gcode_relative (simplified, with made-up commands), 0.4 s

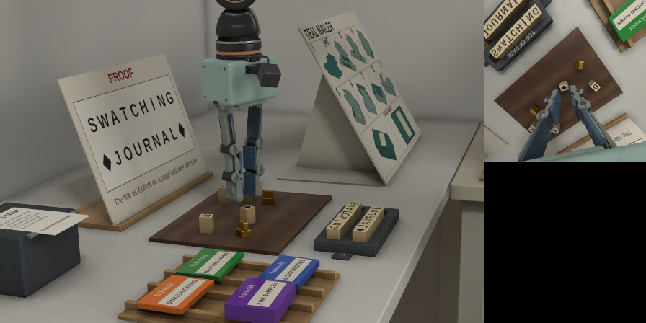R 523 173 64, 0 0 -100, 27 96 -1, 22. Camera -37 1144 377, 49 -84 -24, -87 -49 -3

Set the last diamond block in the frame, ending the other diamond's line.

G91 G1 X-0.6 Y-0.1 Z-18.5
